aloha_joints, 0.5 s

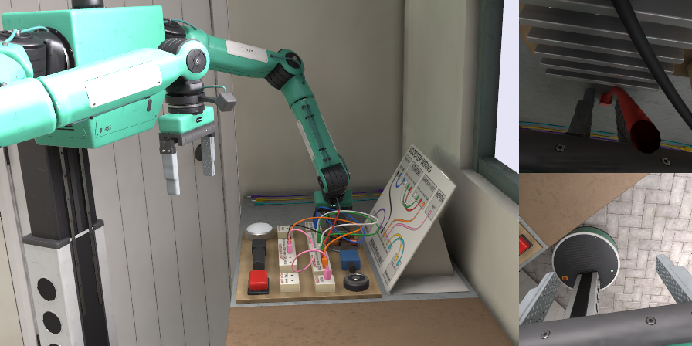R joints 77 57 -73 127 -92 99 -112, 456 -244 376, 0 0 -100, 1 -100 0, 110. L joints 66 57 -121 83 58 -70 -20, 431 576 5, -21 55 -81, -93 -37 -1, 24. Torso joints 878. Base. Camera 1026 -1109 671, -43 86 -27, 90 43 -5
[1.145, 0.993, -2.115, 1.442, 1.008, -1.224, -0.349, 0.22, 1.339, 0.998, -1.272, 2.210, -1.609, 1.728, -1.961, 1.00, 0.878, 0.000, 0.000, 0.000]

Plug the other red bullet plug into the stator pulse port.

[1.138, 0.987, -2.114, 1.432, 1.010, -1.220, -0.351, 0.00, 1.339, 0.996, -1.273, 2.208, -1.609, 1.729, -1.961, 1.00, 0.878, 0.000, 0.000, 0.000]
